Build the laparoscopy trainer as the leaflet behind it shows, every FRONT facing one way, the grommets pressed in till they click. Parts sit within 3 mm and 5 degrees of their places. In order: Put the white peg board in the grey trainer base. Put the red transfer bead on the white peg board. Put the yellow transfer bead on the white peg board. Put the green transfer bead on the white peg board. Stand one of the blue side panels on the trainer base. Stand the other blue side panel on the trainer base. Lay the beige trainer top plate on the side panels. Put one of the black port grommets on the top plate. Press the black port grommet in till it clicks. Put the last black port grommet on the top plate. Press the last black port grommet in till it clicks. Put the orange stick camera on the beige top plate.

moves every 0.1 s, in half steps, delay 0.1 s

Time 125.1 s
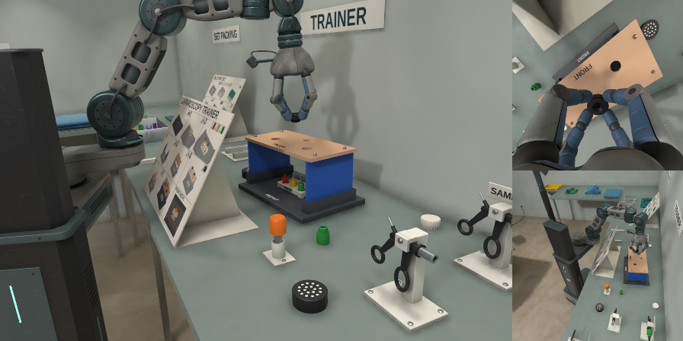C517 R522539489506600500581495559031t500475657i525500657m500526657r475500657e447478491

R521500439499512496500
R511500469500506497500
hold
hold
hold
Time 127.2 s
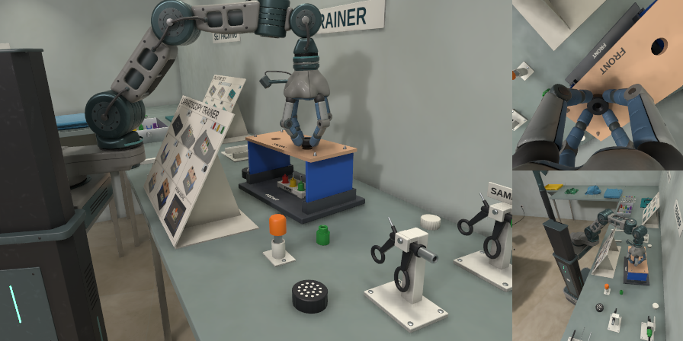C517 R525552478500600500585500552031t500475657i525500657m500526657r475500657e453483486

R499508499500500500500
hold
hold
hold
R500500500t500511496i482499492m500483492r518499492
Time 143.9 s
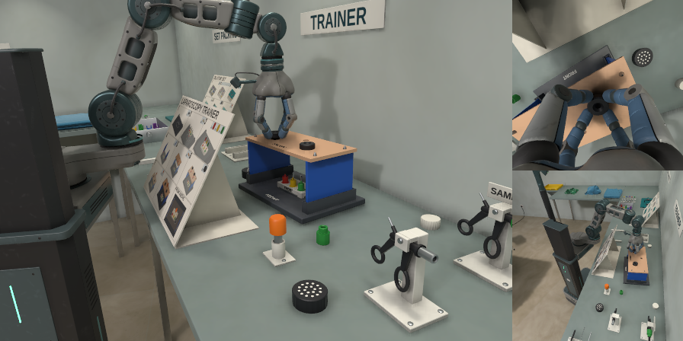C517 R507553507500600501569499572031t500476657i525500657m500526657r475500657e437473499

hold
hold
Rt500508497i488501495m500487495r512501495
Rt500501500i499500500m500501500r500500499
Rt500498500i502500500m500502500r498500500
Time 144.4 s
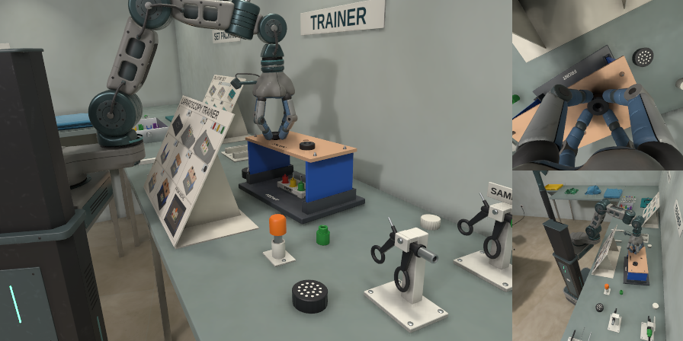C517 R507553507500600501569499572033t500475657i526500657m500527658r474500657e437473499

Rt500496500i504500500m500504500r496500500
Rt500496500
Rt500497500m500503500r497500500
Rt500498500m500501500
Rt500498500i501500500
R500492500t500505500i496500500m500494500r505500500
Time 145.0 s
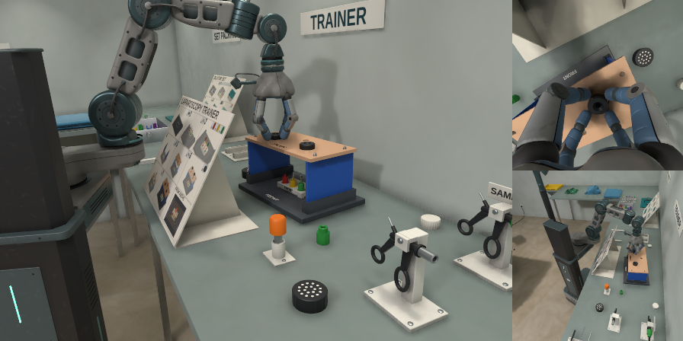C517 R507553507500600501569499572042t500470657i530500657m500532658r469500657e437473499

R501476501497500500500t500505500r505500500
R501472501t500512500i489500500m500487500r512500500
Rt500512500i489500500m500487500r512500500
Rt500508500i489500500m500489500r511500500
R500500500t500504498i493500497m500493497r507500497
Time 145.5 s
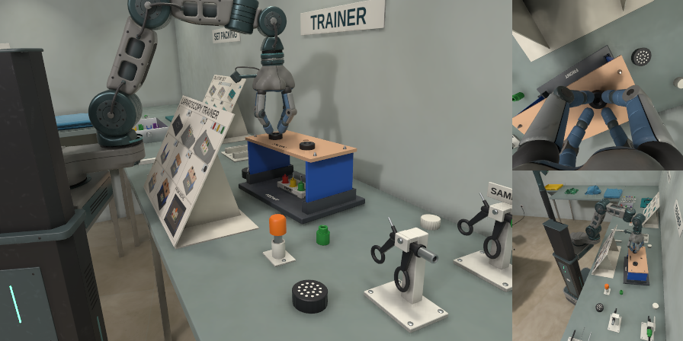C517 R507549507500600499569500572016t500483658i520500657m500518658r481500658e436473500

Rt500502500i496500500m500497499r503500500
Rt500505498i494500497m500493496r506500497
Rt500510496i487500494m500485493r513500494
Rt500500501i500500501m500501501r500500501
Rt500499500i500500501m500500501r501500500
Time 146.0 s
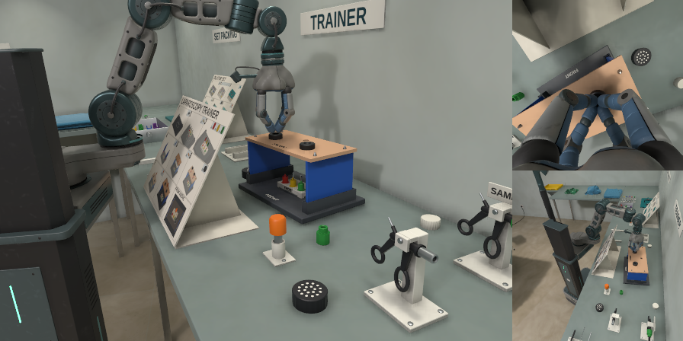C517 R507549507500600499569500572005t500488657i513500656m500512656r488500656e436473500

Rt500497502i504500502m500504502r497500502
Rt500499501i501500501m500502501r499500501
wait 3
R500504500
R500510500
R500512500
R500512500
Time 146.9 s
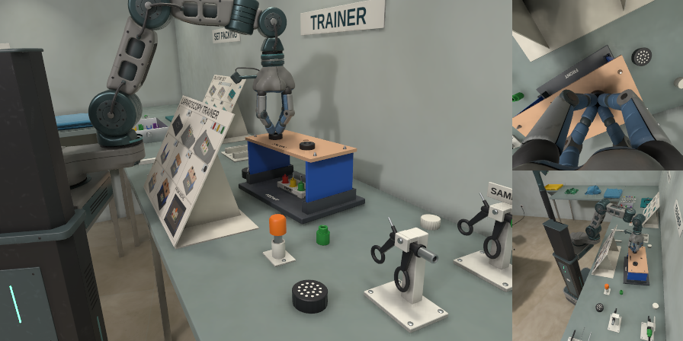C517 R508550507500600499569500572008t500486658i514500657m500514657r486500657e437473500

R500518500
R500522500
R500526500
R500530500t500499500r499500500
R501536501
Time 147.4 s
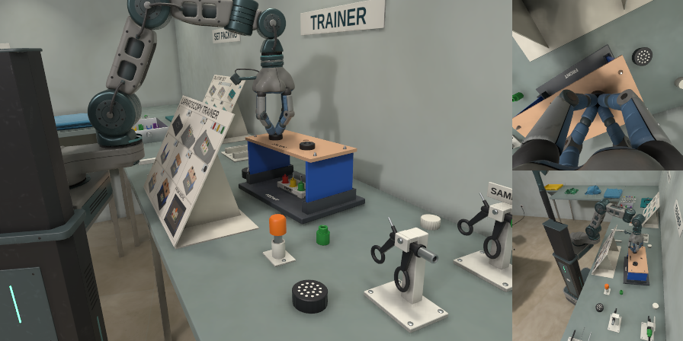C517 R507550507501600500569500572008t500487657i514500657m500514657r486500657e437473500

R504502501500500500500
R501502501500500503500t500499501r499500501
Ri501500501
hold
hold
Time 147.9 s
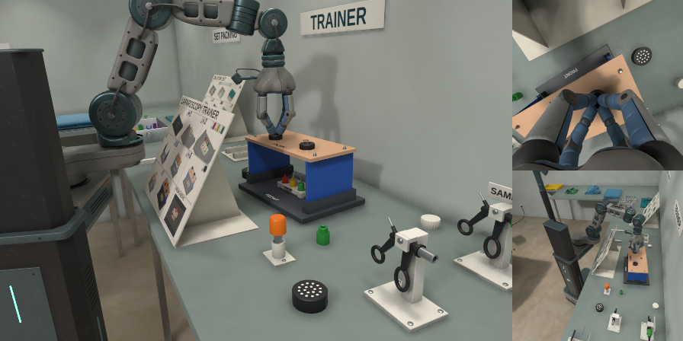C517 R508550507500600500569500572009t500486657i514500657m500514657r486500657e437473500

hold
R499484490t500495500i505500500m500504500r496500500
R500468472500504500500t500481500i519500501m500516500r482500500
R504470434499508496500t500480500i520500500m500519500r480500500
R508488398499512493500t500486500i515500500r485500500
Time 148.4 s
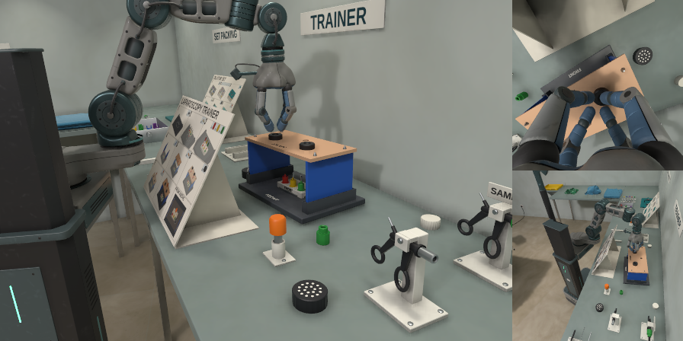C517 R508546503501600500571500571028t500475657i524500658m500522657r477500658e436473498

R509498377499516493500t500495500
R509500374499516493500i502500500r498500500
R506500374499516493500
R504500374497516492500
R495500374497516492500
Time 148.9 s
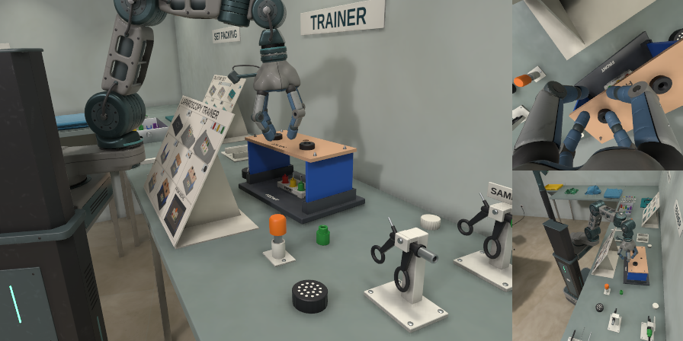C517 R510546469508600498580495560048t500466657i534500658m500534657r466500658e434471484

R488500376499514493500
R478500377499514493500
R472500377499516493500
R468498379499516493500
R470504380499516493500
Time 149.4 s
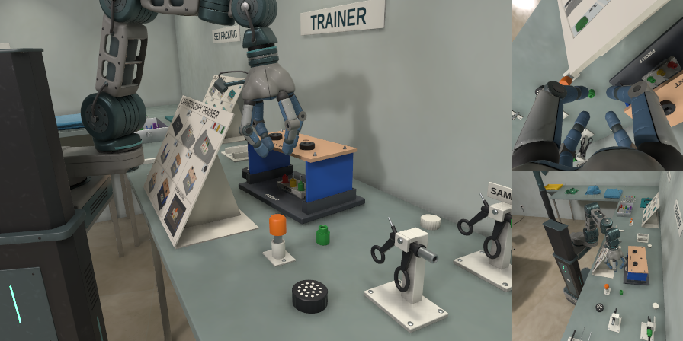C517 R505546440513599495586491550048t500466657i534500658m500534657r466500658e432471474

R474522393499512493500
R478542414499510493500
R487552451
R494550483
R500532500
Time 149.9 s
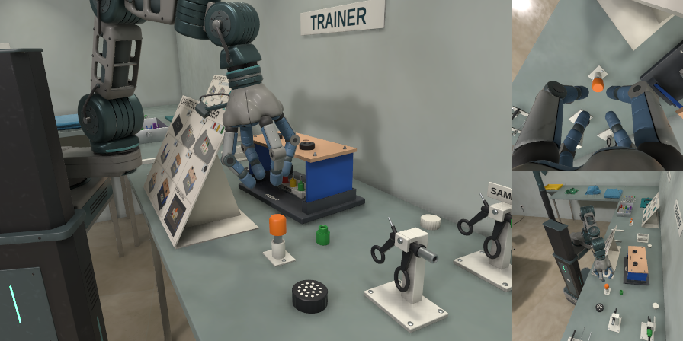C517 R499556418517598494590487542048t500466657i534500658m500534657r466500658e431472463

hold
R499502501500502500500
hold
hold
R510518499
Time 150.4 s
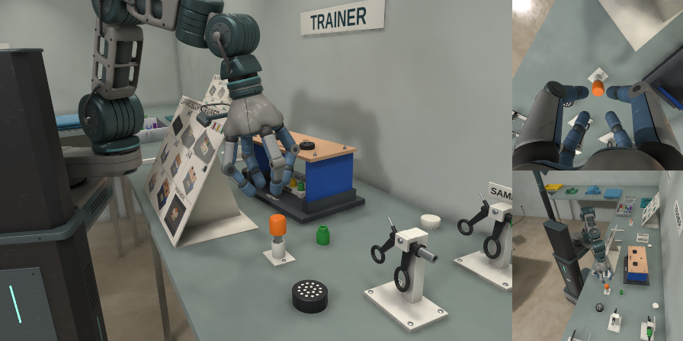C517 R499557419517598493590487541048t500466657i534500658m500534657r466500658e432472463

R517540497
R520558497
R517562497
R510556499499500499500
R503546500
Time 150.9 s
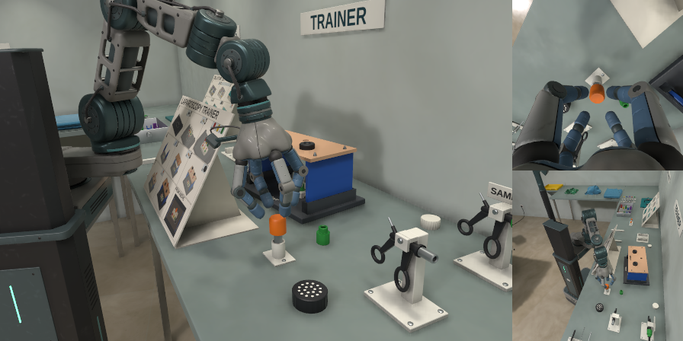C517 R503569418517598493590487541048t500466657i534500658m500534657r466500658e437475460

R500536500
R497528500
R499516499
hold
hold
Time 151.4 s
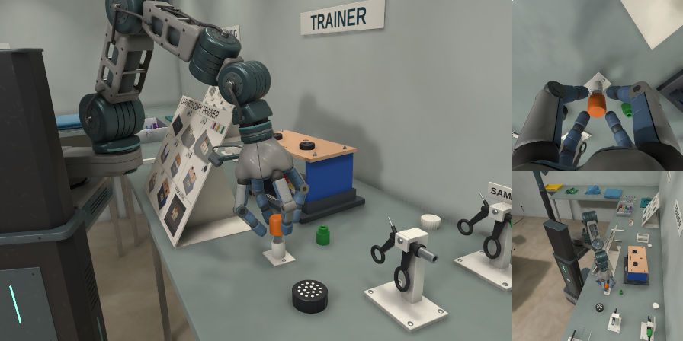C517 R503577418518598493590487541048t500466657i534500658m500534657r466500658e440477458

hold
Rt500505500i494500500m500495500r506500500
hold
Rt500505500i494500500
Rt500505500i494500500m500495500r506500500
Rt500505500i494500500m500495500r506500500
Rt500505500i494500500m500495500r506500500
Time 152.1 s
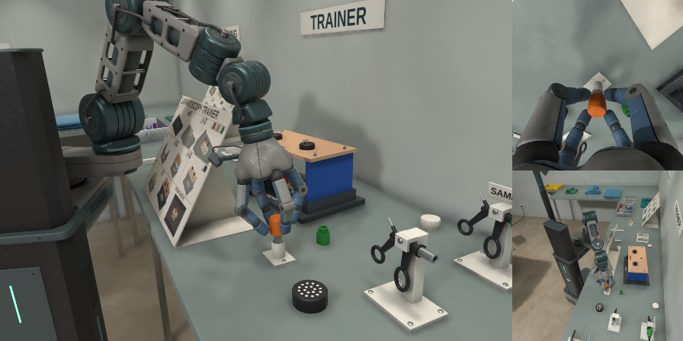C517 R503576418518598493590487541035t500473658i526500658m500528657r474500658e440477458

Rt500505500i494500500m500495500r506500500
Rt500501500i499500499m500495500r500500499
Rt500503498i493500497m500495498r507500497
Rt500509496i485500493m500488494r515500493
Rt500514493i478500489m500481490r523500489
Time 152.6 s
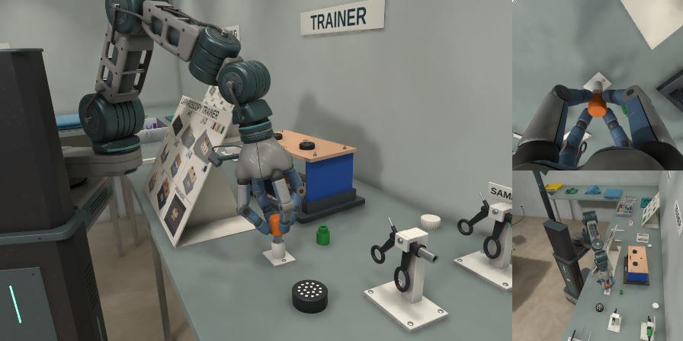C517 R503576418518598493590487541028t500476657i523500658m500523657r476500658e440477458

Rt500514493i477500488m500480489r523500488
Rm500481490
hold
Rr522500489
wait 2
R500472500
R500442500
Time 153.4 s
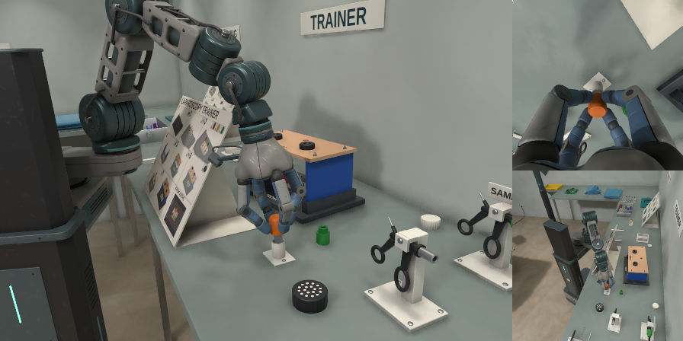C517 R503575418518598493590487541026t500477657i523500658m500522657r477500658e439477459

R500406500501498501500
R500386500501498504500
R501374499503496508500
R503372503504494510500
R509376517503490508500
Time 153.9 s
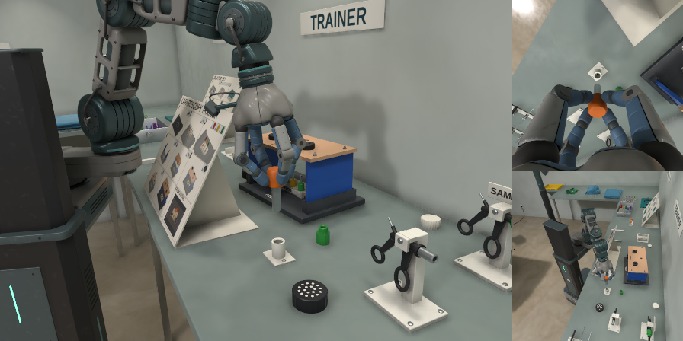C517 R503546418514599495589490543026t500477657i523500658m500522657r477500658e435473461

R516388535500488506500
R530426572499482504500
R544466600496476501500
R552492619497472500500e519500552
R550498623497472497500e517500551
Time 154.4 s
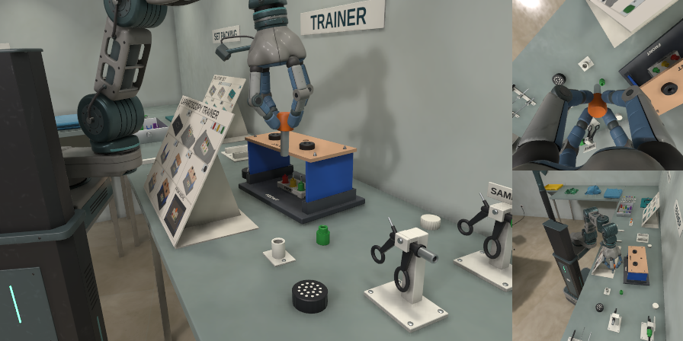C517 R512530437512599495581493559026t500477657i523500658m500522657r477500657e438474468

R546500619499474499500e519504549
R543500621499474499500
R536500626499474499500
R525500626500474497500
R518498627500474497500
